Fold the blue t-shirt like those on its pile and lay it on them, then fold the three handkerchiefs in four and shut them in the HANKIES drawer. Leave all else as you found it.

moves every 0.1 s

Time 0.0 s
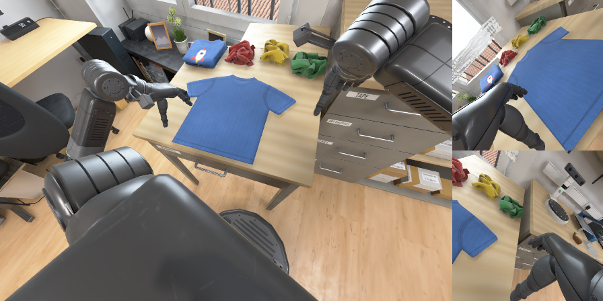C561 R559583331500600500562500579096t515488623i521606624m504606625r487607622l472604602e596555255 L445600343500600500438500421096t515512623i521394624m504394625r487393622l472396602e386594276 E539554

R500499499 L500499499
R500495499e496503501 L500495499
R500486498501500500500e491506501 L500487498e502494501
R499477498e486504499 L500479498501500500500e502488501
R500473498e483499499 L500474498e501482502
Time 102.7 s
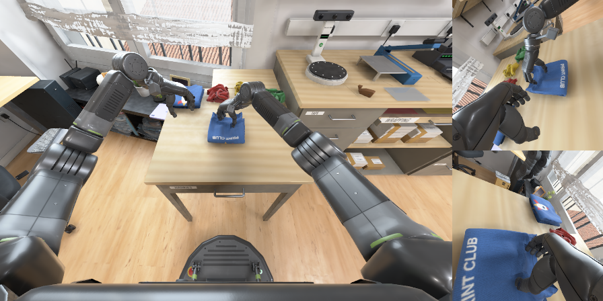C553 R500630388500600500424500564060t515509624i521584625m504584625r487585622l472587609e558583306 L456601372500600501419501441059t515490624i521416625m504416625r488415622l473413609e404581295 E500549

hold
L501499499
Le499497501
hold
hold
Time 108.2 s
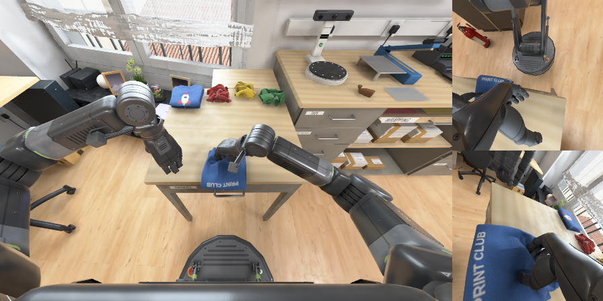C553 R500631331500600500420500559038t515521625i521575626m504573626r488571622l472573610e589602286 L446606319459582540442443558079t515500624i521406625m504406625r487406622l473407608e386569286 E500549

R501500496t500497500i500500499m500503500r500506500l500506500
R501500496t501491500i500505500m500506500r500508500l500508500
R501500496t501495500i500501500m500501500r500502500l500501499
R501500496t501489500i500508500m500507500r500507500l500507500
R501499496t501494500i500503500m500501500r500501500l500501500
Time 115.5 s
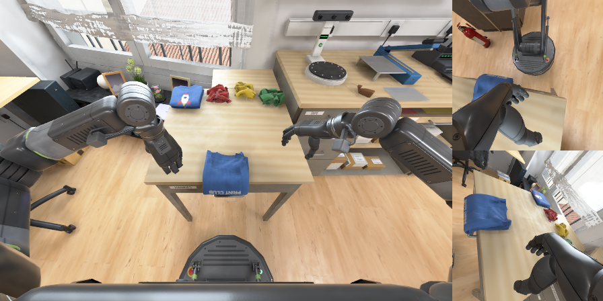C553 R559607330500600500429500571070t515504625i521589625m504589625r487590622l473592608e628577258 L445606320459582540442443558079t515500624i521406625m504406625r487406622l473407608e386569287 E500549

L503502495501503500500
L508504491501507501500t500501500m500499500l499496499
L513508486502511501500t500501500r500499500
L517510484502513501500i499499500r500499500l500498499
L520513483502515502500t500501500m500499500l500498499
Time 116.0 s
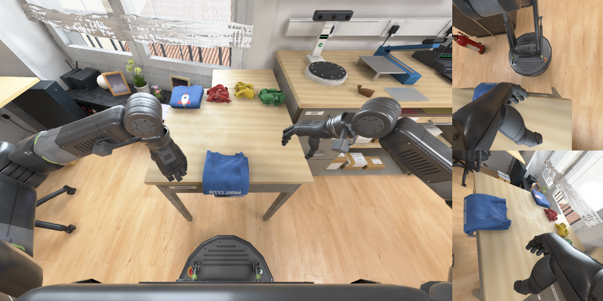C553 R559607330500600500429500571070t515504625i521589625m504589625r487590622l473592608e628577259 L451610315464580548451440564081t515502624i521405625m504405625r487404622l472405607e388571288 E500549

L520513484503516502500i500499500m500499500r500499500
L521514485503516501500t500501500i500499500m500498500r500499500
L521514486503515501500m500499500r500499500
L521516488504514502500
L521518490506514502500
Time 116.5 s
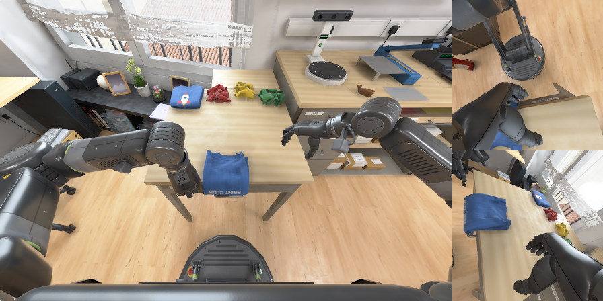C553 R559607330500600500429500571070t515504625i521589625m504589625r487590622l473592608e628577259 L462618308477576561472435571084t515503624i521404625m504404625r487403622l473405607e396577293 E500549

L521519491508513502500
L521520491509513502500
L522521492510512501500
L523521493510512501500
L525519494510511502500
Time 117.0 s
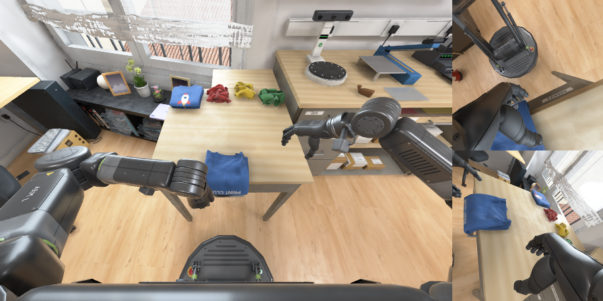C553 R559607330500600500429500571070t515504625i521589625m504589625r487590622l473592608e628577259 L475628305490564576491423563084t515503624i521404625m504404625r487403622l473405607e406585297 E500549

L528516495510511502500
L531513495509508501500
L535511495508504500500
L536509496509502500500
L534508498510502500500
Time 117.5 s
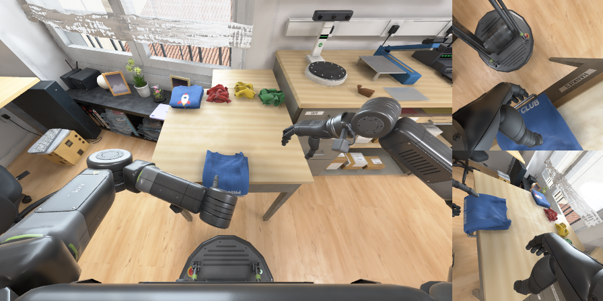C553 R559607330500600500429500571070t515504625i521589625m504589625r487590622l473592608e628577259 L492635304498549587499413549084t515503624i521404625m504404625r487403622l473405607e426592301 E500549

L523506504508502499500
L508502511506501499500
L499500511504501500500
hold
L499499501
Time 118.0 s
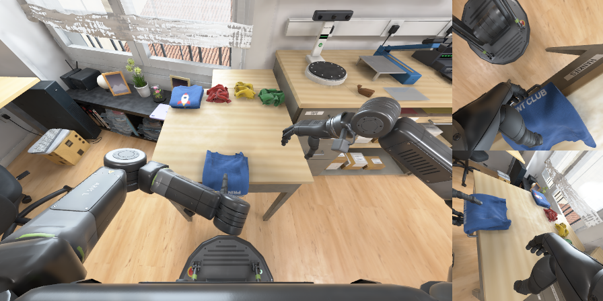C553 R559607330500600500429500571070t515504625i521589625m504589625r487590622l473592608e628577259 L498637307500540591500409540084t515503624i521404625m504404625r487403622l473405607e432592301 E500549

hold
hold
hold
hold
L497500500
hold
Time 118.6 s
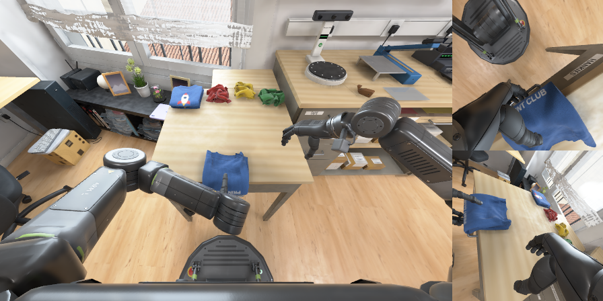C553 R559607330500600500429500571070t515504625i521589625m504589625r487590622l473592608e628577259 L498637308500541591500409541084t515503624i521404625m504404625r487403622l473405607e431592301 E500549

hold
L499499500t500499500i500501500
L499500507m500501500r500501500
L499500515t500496500i500503500m500503500r500502500l500501500
L499499515m500501500r500504500
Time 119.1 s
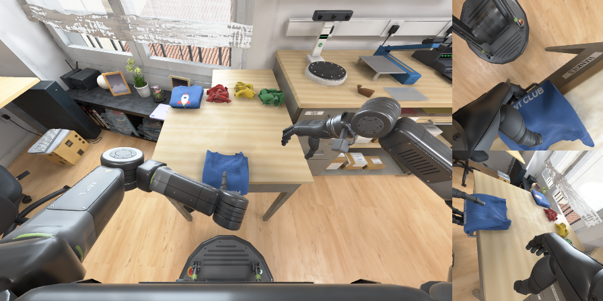C553 R559607330500600500429500571070t515504625i521589625m504589625r487590622l473592608e628577259 L498637311500541591500409541082t515501624i521405625m504404625r487404622l473406607e430591302 E500549

L500498510501500499500t500491501i500505501m500502500r500506500l500503501
L500497504502500499500t500496500i500504500m500504500r500504500l499500500
L499495501502500500500t500496500i500502500m500501500r500505500l499500500
L499494500502500500500t500493500i500504500m500503500l499500500
L500494500502500500500t500497500i500502500m500504500r500504500l499502500
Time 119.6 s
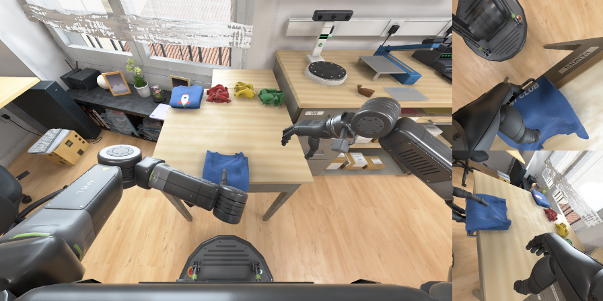C553 R559607330500600500429500571070t515504625i521589625m504589625r487590622l473592608e628577259 L498635314500538592500408538070t515494624i521410626m504408625r487411622l473412609e429590302 E500549

L500495499t500497500i500504500m500505500r500504500l499502500
L499495499502500500500t500497500i500504500m500505500r500505500l499501499
L499496499i500504500m500505500r500505500l499499499
L499496498t500496500i500504500m500505500r500505500l499497498
L499495497501500500500t500497500i500504500m500505500r500505500l499497498
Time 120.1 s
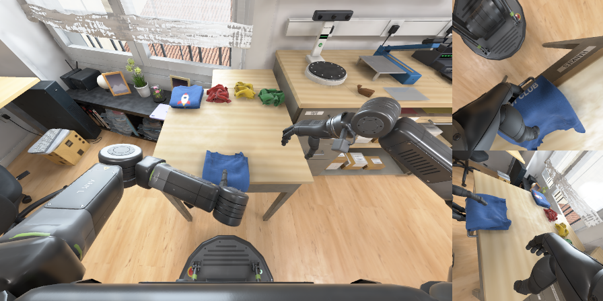C553 R559607330500600500429500571070t515504625i521589625m504589625r487590622l473592608e628577259 L498633313500536593500407536058t515488625i521415626m504414625r487417622l473418611e430589303 E500549

L499495497502500500500t500497500i500504500m500500499r500505500l499492498
L499497498t500497500i500505500m500498500
L499498498t500497500i500505500
Lt500498500i500501500m500502501l500497499
Lt501493499i500503500m500505500r500502500
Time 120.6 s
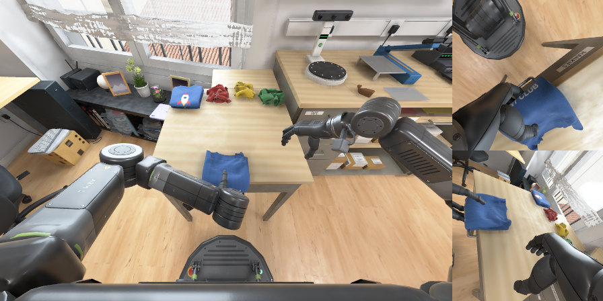C553 R559607330500600500429500571070t515504625i521589625m504589625r487590622l473592608e628577259 L498632312500534594500406534051t515484625i521422626m504415625r487422622l472410609e431589303 E500549

Lt500499500i500502500r500501500l500504500
Lm500505500l500510500
Lt500499500i500502500m500501500r500503500l500513500
Lt500501500i501500500m500503500r500500499l500504499
Lr500499500l500501499
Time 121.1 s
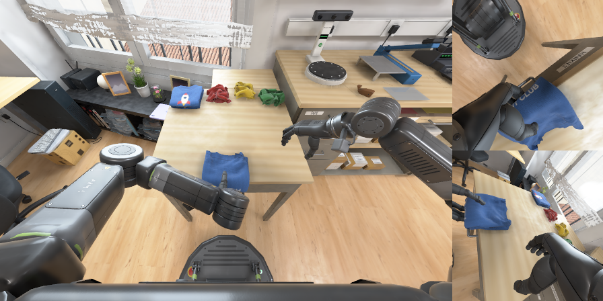C553 R559607330500600500429500571070t515504625i521589625m504589625r487590622l473592608e628577259 L498632312500535594500406535044t515482624i521424626m504421625r487424621l472421609e431589303 E500549

Lr500498500l500499500
hold
Lm500501500
Lt500499500i500502500r500501500l500501500
Lt500498500r500505500l500505500
L499500499t500492499i499505499m500502499r500506500l500506500
Lt501487498i499507499m500504499r500505500l500505500
L499501498t501482496i499510498m500506499r500503500l500503500
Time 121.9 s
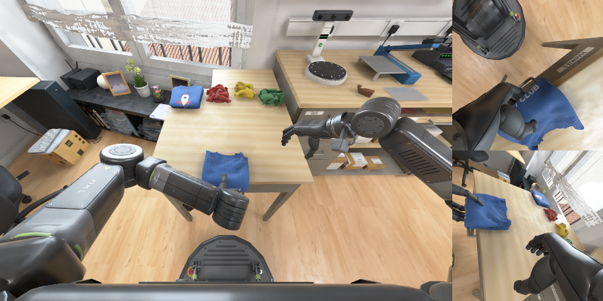C553 R559607330500600500429500571070t515504625i521589625m504589625r487590622l473592608e628577259 L498632312500535594500406535032t516474623i521428625m504425625r487428622l472426609e431589303 E500549

L499502498i500508499r500503500l500503500
L500502499t501487497i500509499m500506500r500504500l500504500
L500502499i500507499m500505499r500505500l500505500
L499502499t500493499i500507499m500505500r500505500l500505500
L499502499t500494498i500507498m500505499r500505500l500505500
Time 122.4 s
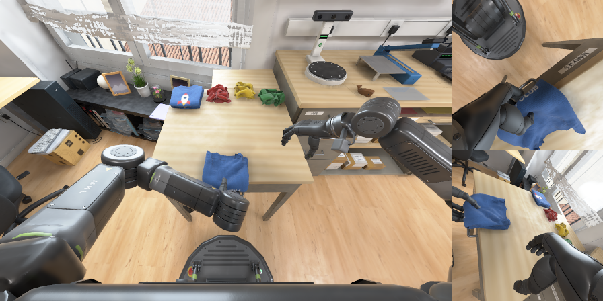C553 R559607330500600500429500571070t515504625i521589625m504589625r487590622l473592608e628577259 L498634312500534594500406534010t516460621i521437624m504433624r487434622l472432609e431590303 E500549

L499502499t500494498i500507498r500504500l500504500
L499503499t500493498m500504500r500504500l500503500
L499503498i500507499m500503500l500502500
L499502498t500493498m500503500l500502500
L499502498t500492497i500508498m500503499r500502500l500502500
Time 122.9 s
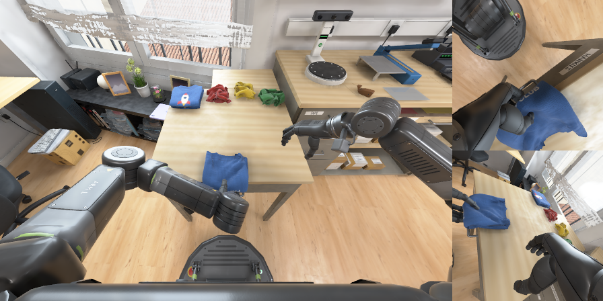C553 R559607330500600500429500571070t515504625i521589625m504589625r487590622l473592608e628577259 L498635311500534594500406534007t516460621i521439625m504437624r487438622l472437609e431591302 E500549

Lt500491497m500503499r500503500l500502500
Lt500490497i500508498l500502500
hold
Lm500503500
Lt500488496i499508497r500502499l500502500
Li499509497m500504499
hold
Lr500502500
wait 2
Lt501487496
hold
Li500509497l500501500
Li500510497m500504499r500502500
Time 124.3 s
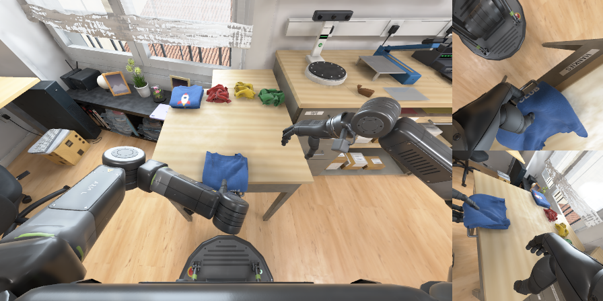C553 R559607330500600500429500571070t515504625i521589625m504589625r487590622l473592608e628577259 L498635311500534594500406534006t517461622i521440625m504439624r487442622l472441609e431591302 E500549

Lt500487495
hold
L499496501499500500500t500486495r501502499l501501500
L499489503496500500500
L499480506493500499500
L499473508491500499500i499511496m500505498l500501500
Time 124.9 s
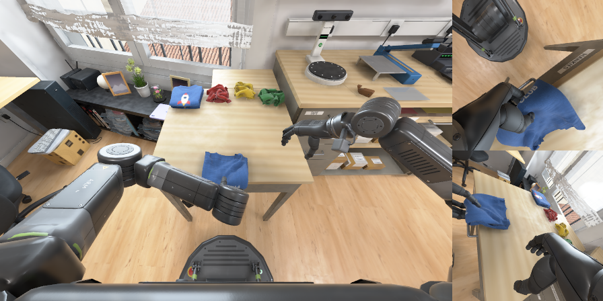C553 R559607330500600500429500571070t515504625i521589625m504589625r487590622l473592608e628577259 L498630312500541591500409541006t517460622i521439625m504439625r488443622l473442609e430589303 E500549

L499470511491500500500r500502500e496477510
L499470511490500500500e497470512
L498470512489500500500e496465512
L498471513489499500500e495464510
L498472515489498500500e495468508
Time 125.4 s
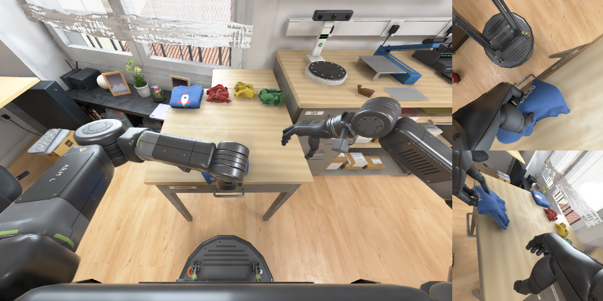C553 R559607330500600500429500571070t515504625i521589625m504589625r487590622l473592608e628577259 L497616318499558582500418558005t517460622i521439625m503440625r488444622l472443609e427573308 E500549

L498473516488497499500e496478504
R499499499 L497474518487497499500
L496474520488496499500
L496476520488496499500e499483503
L495477521488497499500t500486495e499477503
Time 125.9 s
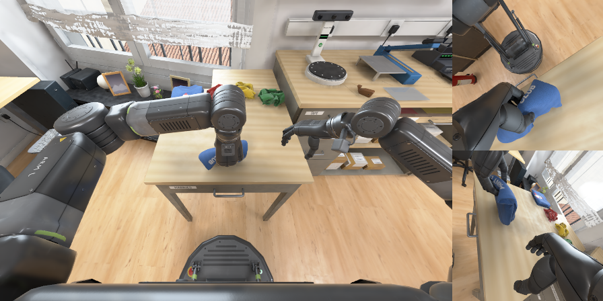C553 R559607330500600500429500571070t515504625i521589625m504589625r487590622l473592608e628577259 L496603328496575566494434575005t517460622i521439625m503440625r488444622l472443609e425563310 E500549

L495478522488497499500e501478503
L494478522488496499500e503480502
L494481520487495499500e504480502
L494482519488495498500e506483502
L493486517490492498500e504491501
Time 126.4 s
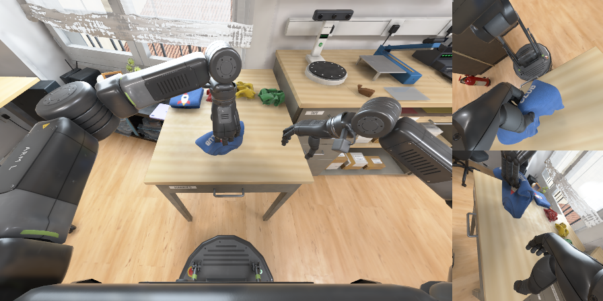C553 R559607330500600500429500571070t515504625i521589625m504589625r487590622l473592608e628577258 L493594338493588547486453587005t517460623i521439626m503440625r488444622l472443609e427553311 E500549

L492488514492489497500
L491490512493487497500
L490490511494487497500
L490491511494487497500
L489491510494487496500
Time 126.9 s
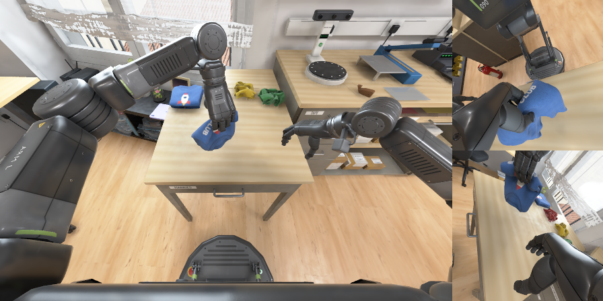C553 R559607330500600500429500571070t515504625i521589625m504589625r487590622l473592608e628577258 L489589345489594533463465586005t517460623i521439626m503440625r488444622l472443609e426552311 E500549

L488492510494487496500
L488493510494487497500
L488493509494487497500
L488493509494487497500
L491495506496491498500
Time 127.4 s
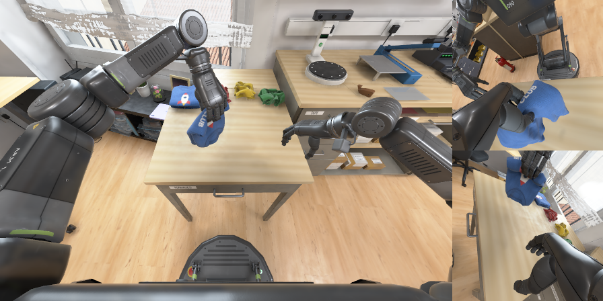C553 R559607330500600500429500571070t515504625i521589625m504589625r487590622l473592608e628577258 L483586350488597519442477578005t517460623i521439626m503440625r488444622l472443609e424552310 E500549

L496498502498496499500
L499499499
hold
hold
hold
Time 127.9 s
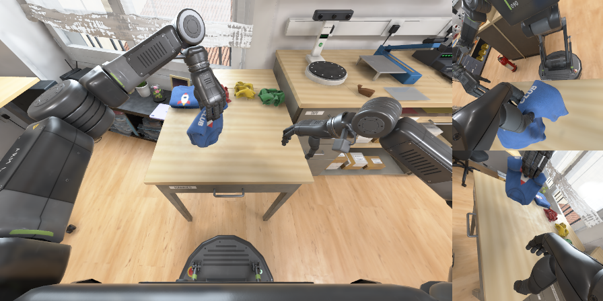C553 R559607330500600500429500571070t515504625i521589625m504589625r487590622l473592608e628577258 L483586350488598518441478578005t517460623i521439626m503440625r488444622l473443609e424552310 E500549

hold
hold
hold
hold
hold
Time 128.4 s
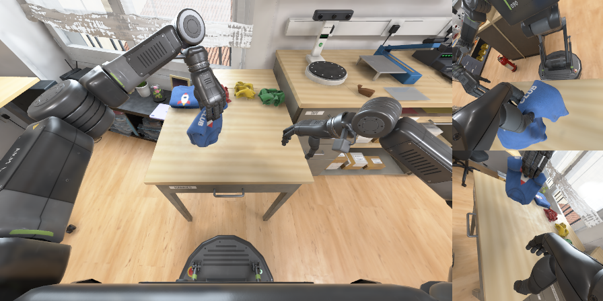C553 R559607330500600500429500571070t515504625i521589625m504589625r487590622l473592608e628577258 L483586350488598518441478578005t517460623i521439626m503440625r488444622l472443609e424552310 E500549

hold
hold
hold
hold
hold
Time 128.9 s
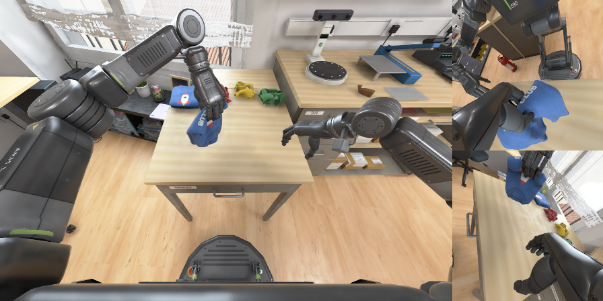C553 R559607330500600500429500571070t515504625i521589625m504589625r487590622l473592608e628577258 L483586350488598518441478578005t517460623i521439626m503440625r488444622l472443609e424552310 E500549

hold
hold
hold
hold
L495497503497495498500
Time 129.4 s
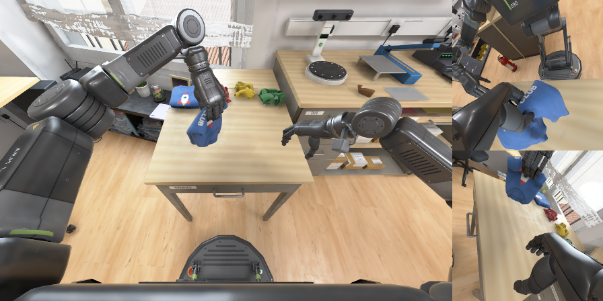C553 R559607330500600500429500571070t515504625i521589625m504589625r487590622l473592608e628577258 L482586350488598518441478577005t517460623i521439626m503440625r488444622l472443609e424552310 E500549

L491496506495489497500
L488496508495486496500
L489496507496487496500e492498498
L490496507498486497500
L491496506499486497500
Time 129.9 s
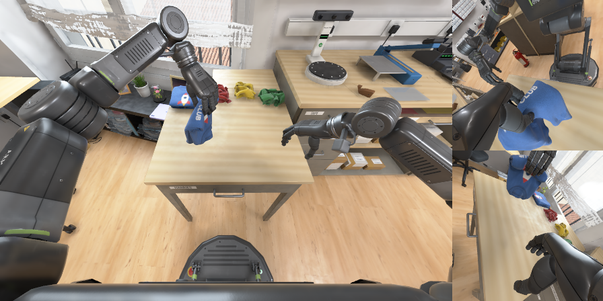C553 R559607330500600500429500571070t515504625i521589625m504589625r487590622l473592608e628577258 L478585354491599508422488562005t516460623i521439625m503440625r488444622l472443609e421552310 E500549

L490498506499486497500
L490497506499485496500
L490497506500485496500
L490497505500486497500r500502499
L490498505499486497500
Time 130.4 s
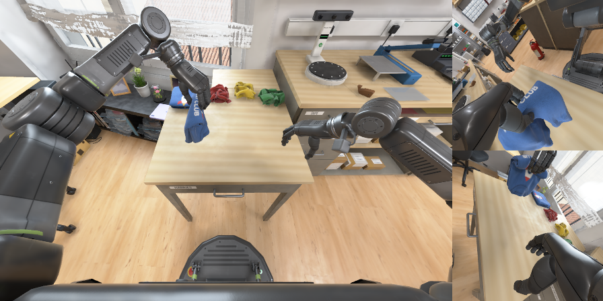C553 R559607330500600500429500571070t515504625i521589625m504589625r487590622l473592608e628577258 L473584357495600505408494539005t516460623i521439625m503440625r487444622l473443609e414554307 E500549

L491498505499486496500
L491498505499485496500
L491497505500485497500
L491497505500485497500
L491498504499486496500l500501500e486499494
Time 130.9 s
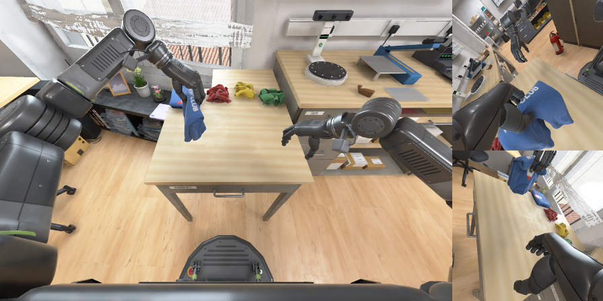C553 R559607330500600500429500571070t515504625i521589625m504589625r487590622l473592608e628577258 L469583361500600503401500513005t516460623i521439625m503440625r487444622l473443609e407556304 E500549

L492499504499486496500e486500493
L492498505500486497500
L493498505500485497500
L493498504499485496500
L493498504499485496500
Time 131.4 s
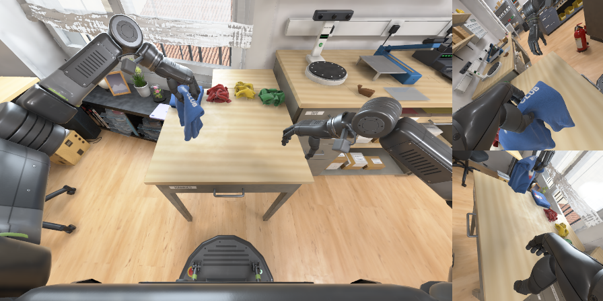C553 R559607330500600500429500571070t515504625i521589625m504589625r487590622l473592608e628577258 L466583363506600502401506486005t516460623i521439625m503440625r487444622l472444609e400557300 E500549

L494498505500486497500
L495498505501486497500
L495498504502486497500
L495498504503486497500
L494498504503485497500
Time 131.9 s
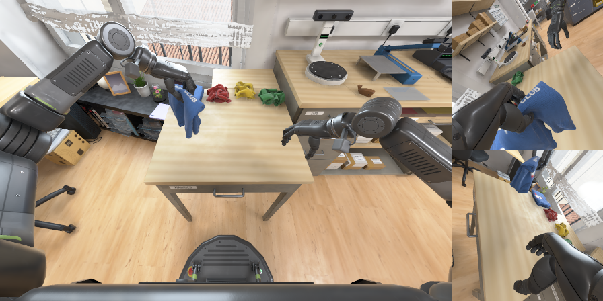C553 R559607330500600500429500571070t515504625i521589625m504589625r487590622l473592608e628577258 L463583366510599507408512462005t515460623i521439625m503440625r487444622l472444609e394558296 E500549

L495498504503485497500
L495498504504486497500
L495498504504486498500e490496492
L496498504504486498500
L496498504504486497500
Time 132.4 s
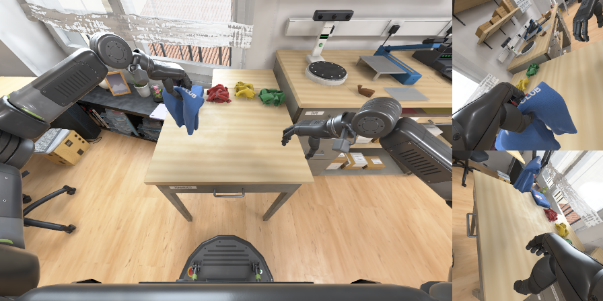C553 R559607330500600500429500571070t515504625i521589625m504589625r487590622l473592608e628577258 L461582370512598516422519440005t515460623i521439625m503440625r487444622l472444609e388557291 E500549

L496499504503486497500
L496499504503485497500
L497498504504486498500
L496498504504486498500
L496498504504485497500
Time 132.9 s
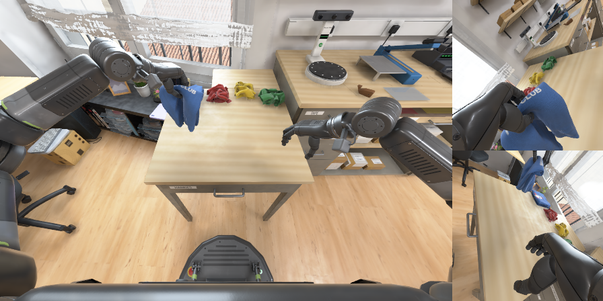C553 R559607330500600500429500571070t515504625i521589625m504589625r487590622l473592608e628577258 L459582373511596525441527424006t515460623i521439625m503440625r487444622l472444609e385558288 E500549

L497499504503485497500
L497499503503486498500
L498499503503486498500
L498499504503486498500
L498499504504485497500i499512496
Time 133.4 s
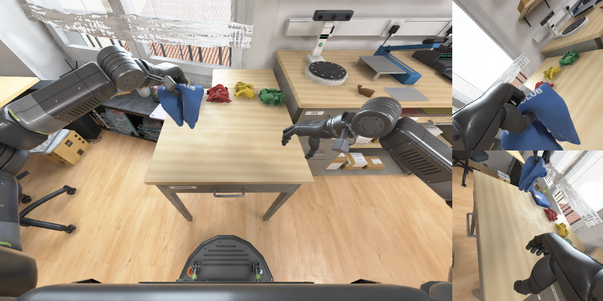C553 R559607330500600500429500571070t515504625i521589625m504589625r487590622l473592608e628577258 L458582376508594533464533413006t515460623i521440625m503440625r487444622l472444609e386559288 E500549

L498498504504485497500e504502504
L498498504504486497500
L499498504503486498500i500512496m501505498
L499499504503485498500
L499499504504486498500
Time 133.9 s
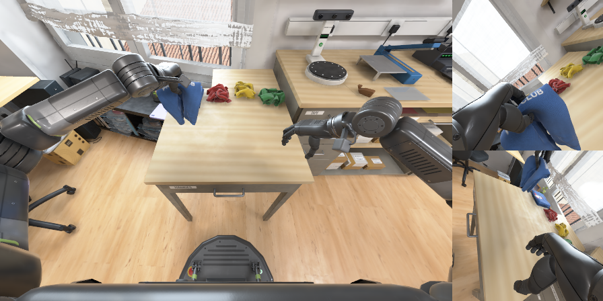C553 R559606330500600500429500571070t515504625i521589625m504589625r487590622l473592608e628577258 L457581378502592540490540409006t515460623i521440625m504439625r487444622l472444609e389561291 E500549

L499499503503488498500
L500498502502491498500
hold
hold
hold
